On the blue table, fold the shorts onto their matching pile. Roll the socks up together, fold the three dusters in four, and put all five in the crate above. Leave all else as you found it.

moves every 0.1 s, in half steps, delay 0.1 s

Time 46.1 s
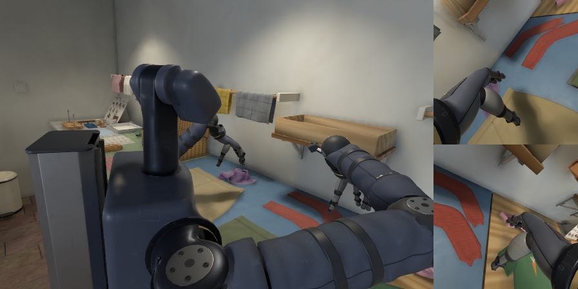C515 R609586416500600500594500534096t515488623i521606624m504606625r487607622l472604602e582545327 L524587503500600500406500466096t515512623i521394624m504394625r487393622l472396602e443594495

hold
R500496500 L500494500
R500482500e500482500 L500482500e500482500
R500466500e500466500 L500468500e499468498
R499454498e500456500 L499454498e500456500
R499448498e498454501 L499446498e502448504
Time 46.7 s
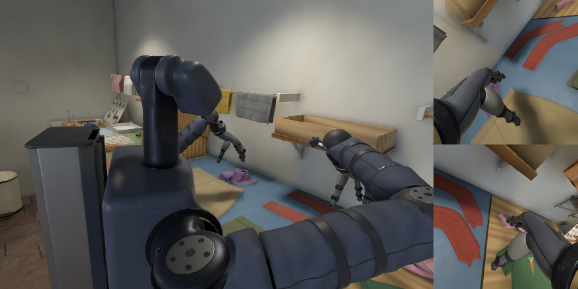C515 R609579416500600500594500534096t515488623i521606624m504606625r487607622l472604602e582538327 L524581503500600500406500466096t515512623i521394624m504394625r487393622l472396602e444587495

R500450500e498454501 L500450500e502450504
R500460500e500460500 L500460500e500460500
R500460500e500460500 L500462500e500462500
R500462500e500462500 L500462500e499464498
R500466500e502462499 L500464500e499464498
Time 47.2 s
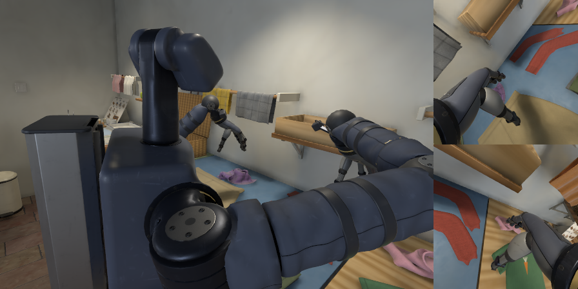C515 R609567416500600500594500534096t515488623i521606624m504606625r487607622l472604602e581527327 L524569503500600500406500466096t515512623i521394624m504394625r487393622l472396602e444575495

R499474498e502466499 L499474498e498472494
R499486498 L499486498e498486496
R500498500
hold
hold
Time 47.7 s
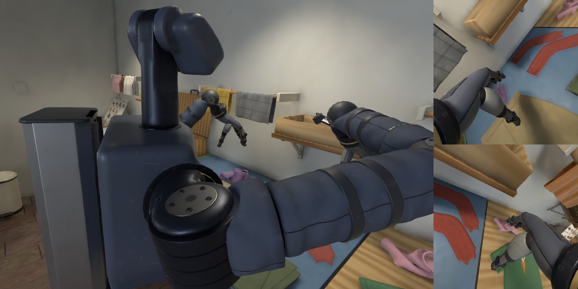C515 R609564416500600500594500534096t515488623i521606624m504606625r487607622l472604602e582522327 L524565503500600500406500466096t515512623i521394624m504394625r487393622l472396602e443571495

L500500500
hold
B497500505
B492500514
B487500526
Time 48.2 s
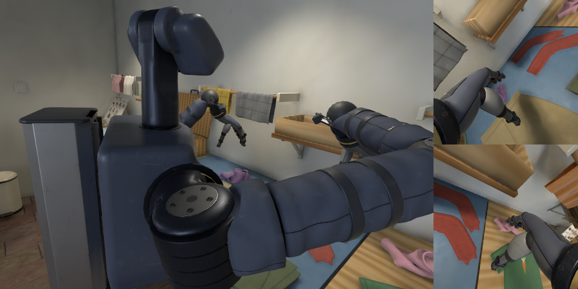C515 R608564418500600500593500536096t515488623i521606624m504606625r487607622l472604602e581522328 L521565503500600500407500464096t515512623i521394624m504394625r487393622l472396602e440571494

R492496501 L492496501 B481499537
B475499546
B471499554
R497496499 L497498497 B467498561
B463498569
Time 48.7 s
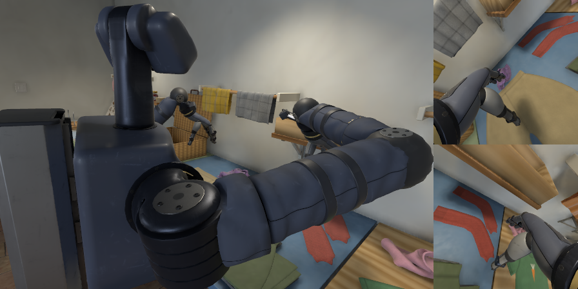C515 R581563438500600500585500552096t515488623i521606624m504606625r487607622l472604602e572522344 L480565505500600500415500448096t515512623i521394624m504394625r487393622l472396602e403571480

L496500500 B461497572
R497498499 B459497576
B458497576
B458497576
B459497576
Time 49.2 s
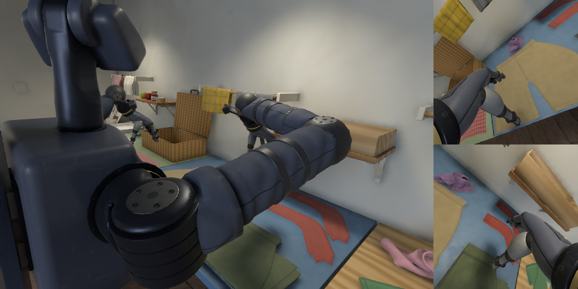C515 R534563457500600500566500575096t515488623i521606624m504606625r487607622l472604602e553522365 L418565492500600500434500425096t515512623i521394624m504394625r487393622l472396602e351572446

B461497573
B463497567
B466498561
R504500498 L504498498 B470498554
L506498500 B475498546
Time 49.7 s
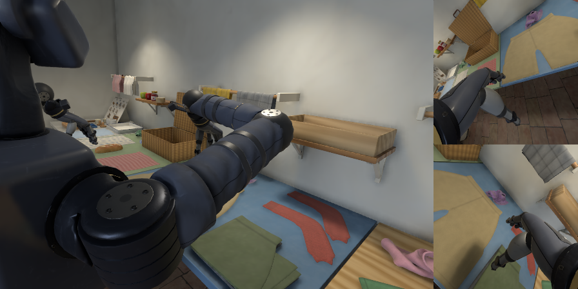C515 R490563461500600500545500589096t515488623i521606624m504606625r487607622l472604602e531522377 L369565466500600500455500411096t515512623i521394624m504394625r487393622l472396602e316572405

B480499536
B485499525
R505502502 L505500502 B491499517
R506502500 L505500502
hold
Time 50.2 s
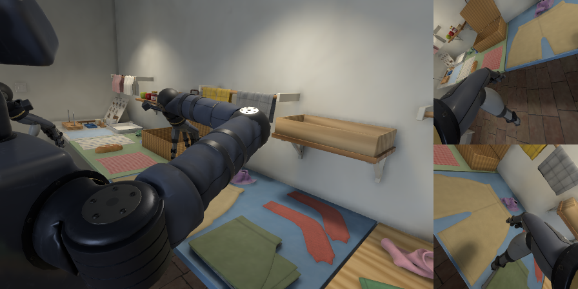C515 R475563460500600500537500593096t515488623i521606624m504606625r487607622l472604602e524522380 L354565454500600500462500407096t515512623i521394624m504394625r487393622l472396602e307572389

hold
hold
hold
R499498498
hold
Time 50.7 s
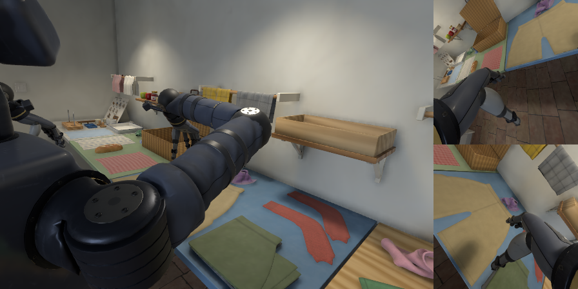C515 R476563460500600500537500593096t515488623i521606624m504606625r487607622l472604602e524522380 L354565454500600500463500407096t515512623i521394624m504394625r487393622l472396602e307571389

L503500501
hold
hold
B501500501
B506500507
